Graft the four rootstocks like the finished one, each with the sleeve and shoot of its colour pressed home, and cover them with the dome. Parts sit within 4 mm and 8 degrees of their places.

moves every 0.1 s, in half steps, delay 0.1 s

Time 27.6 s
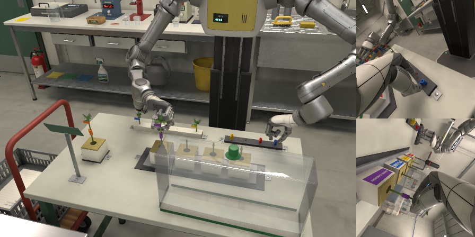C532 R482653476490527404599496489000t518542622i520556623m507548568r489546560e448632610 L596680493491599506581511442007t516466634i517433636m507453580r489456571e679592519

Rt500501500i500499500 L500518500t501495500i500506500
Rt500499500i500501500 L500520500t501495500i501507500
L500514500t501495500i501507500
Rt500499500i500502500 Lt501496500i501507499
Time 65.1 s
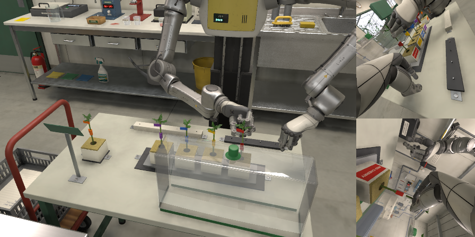C532 R554648456491519402599491489000t518543623i520557623m507549567r489547560e479637575 L601675472490599497594510533007t516466634i516433636m507453580r489456571e665549499

R501496502510500506500t500509496e440438432
R496500500512500510500
R494506501511500508500
R496506502507500505500
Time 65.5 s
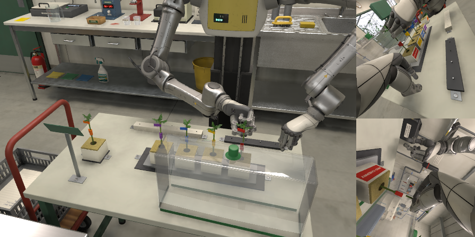C532 R554648456490524403599497489000t518543623i520557623m507549567r489547560e469627564 L601675472490599497594510533007t516466634i516433636m507453580r489456571e664549499

R499506503t500509496i501494498
R500508504t500509496
R499508503t500509496
R497510504t500509495
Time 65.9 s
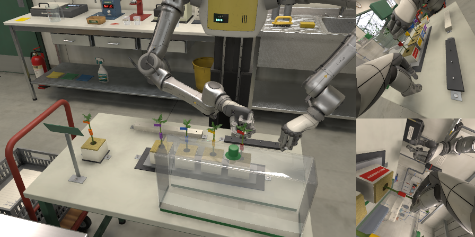C532 R554650456490526404599499489000t518543623i520556624m507549567r489547560e469626563 L601675472490599497594511533007t516466634i516433636m507453580r489456571e665549499

R499512503t500509496i501494497
R499510503t500509496
R498508501t500509496
R496508502t500509496
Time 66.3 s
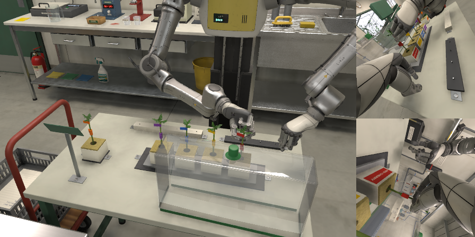C532 R554653456490526404599498489000t518543623i519557624m507549567r489547560e471628565 L601675472490599497594510533007t516466634i516433636m507453580r489456571e665549499

Rt500509495
R498508501t500509495
R498506501t500509496
R498502501t500509496
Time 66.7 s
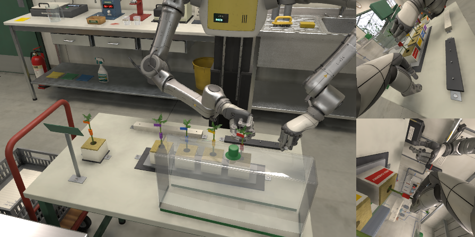C532 R554653456490526404599498489000t518543622i519557624m507549567r489547560e472629565 L601675472490599497594510533007t516466634i516433636m507453580r489456571e665549499

R498496501t501510495
Rt501510495
Rt500510495
R499496503t500509496
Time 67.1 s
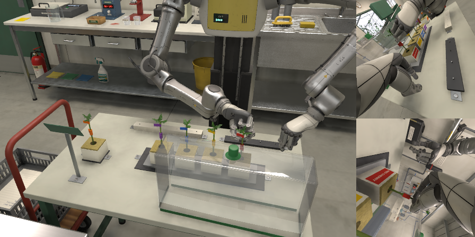C532 R554653456490527404599498489000t518543622i519557624m507549567r489547560e471629565 L601675472490599497594510533007t516466634i516433636m507453580r489456571e665549499

Rt500509496
Rt500509496
Rt500510495 Lt499504501i500493501m499500504
Rt500510495 Lt497517503i499479503m499497522
Rt500509496 Lt495532501i505466501m498475544
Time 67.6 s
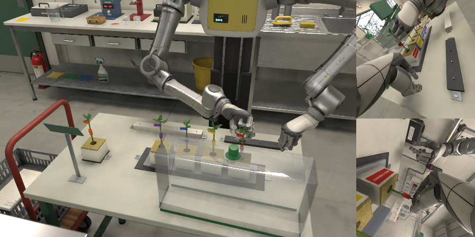C532 R554653456490527404599498489000t518543623i519557624m507549567r489547560e471629565 L601675472490599497594510533012t515469635i516428637m507453584r489456571e665549499

Rt500509496 Lt494536498i505467498m499444547
Rt500509496 Lt496527496i509477496m500445529
Rt500510495 Lm502461508
Rt500510495 Lm502483500
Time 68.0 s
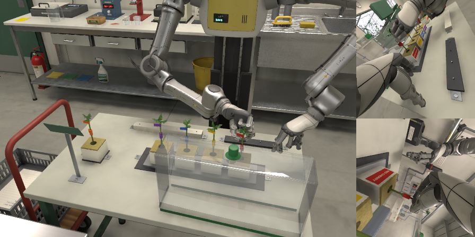C532 R554653456490527404599498489000t518543623i519557624m507549567r489547560e471629565 L601675472490599497594510533097t509508634i524390635m505398636r489456571e665549499

Rt500510496
Rt500510496 L497496504
Rt500509496 L498482505
Rt500510495 L498460505
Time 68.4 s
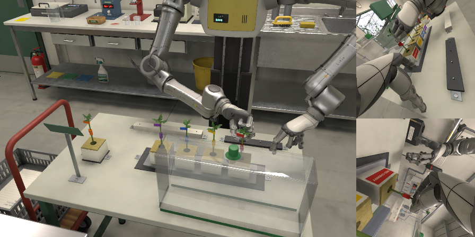C532 R554653456490527404599498489000t518543623i519557624m507549567r489547560e471629565 L601674472490599497594510533104t509510633i526388635m507388635r489456571e665548499

Rt500510495 L500428504
Rt500510495 L501404506
Rt500509495 L499386507
Rt500510495 L498382510
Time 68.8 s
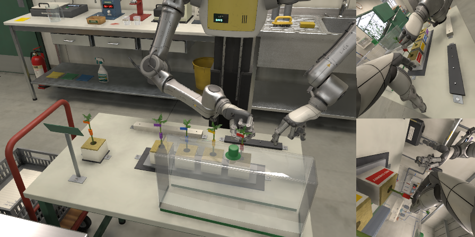C532 R554653456490526404599498489000t518543623i519557624m507549567r489547560e471629565 L601659472490599496594511533104t509510633i526388635m507387635r489456571e667532502

Rt500510496 L498384510
Rt500510496i501495498 L499390507
Rt500510496 L499414507
Rt500510495 L498442505
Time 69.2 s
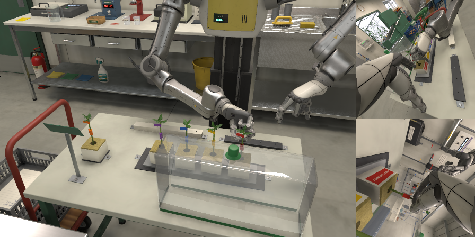C532 R554653456490526404599498489000t518543623i520557624m507549567r489547560e471629565 L601637474490599496594511533104t509510633i526388635m507387635r489456571e670515510

Rt500509495i501494497 L497470504
Rt500509495
Rt501509495
Rt501510496 L499498503
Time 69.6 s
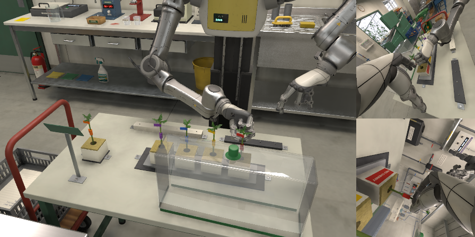C532 R554653456490526404599498489000t518543622i520557624m507549567r489547560e471629565 L601632474490599497594511533104t509510633i526388635m507387635r489456571e670512512

Rt501510496i501495498
Rt501510496
Rt501510495 L497498504
Rt501510495 L492500506
Rt501510495 L483502511503504501500
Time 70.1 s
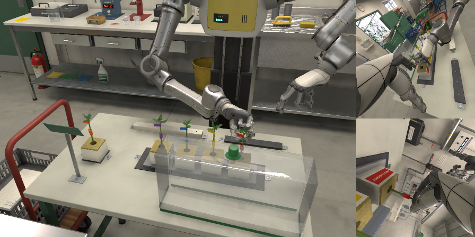C532 R554653456490526404599498489000t518543623i520557624m507549567r489547560e471629565 L601632474490599497594511533104t509510633i526388635m507387635r489456571e670512512

Rt501509495 L473506517504510503500
Rt501509495 L463510524506514503500
Rt501509495 L455512530507516505500
Rt501510496 L448512534510518506500
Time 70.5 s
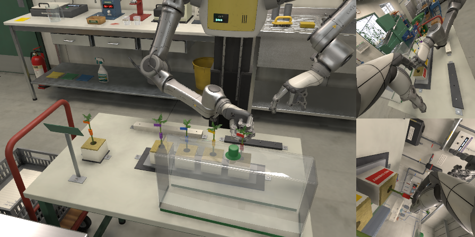C532 R554653456490526404599498489000t518543622i520557624m507549567r489547560e471629565 L594634478488599502596511525104t509510633i526388635m507387635r489456571e670517509

Rt501510496 L442510537511520508500
Rt501510496 L439508539509522509500
Rt501510495 L442506539507522510500e513576486
Rt501510495 L442504537507522510500e518584491
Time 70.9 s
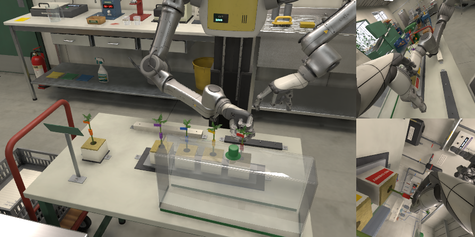C532 R554653456490526404599498489000t518543623i520557624m507549567r489547560e471629565 L582636485484598511598515511104t509510633i526388635m507387635r489456571e672529506

Rt501510495 L450500533505520509500e521592496
Rt501510495 L458498527504518507500e527598504
Rt501510495 L467494519502514508500e528598510
Rt501510495e502500495 L478492509499510507500e530594518
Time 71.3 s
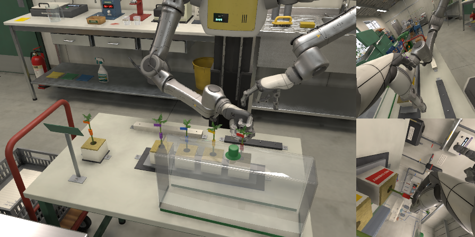C532 R554653456490527404599498489000t518543623i520557624m507549567r489547560e472629565 L573636490481597516598519498104t509510633i526388635m507387635r489456571e677547507

Rt501510495 L488488499497506506500e531590525
Rt501510495 L502486490493502504500e529586530
Rt501510495 L515488481492498502500e533580537
Rt501510495 L530488475491494500500e530574541
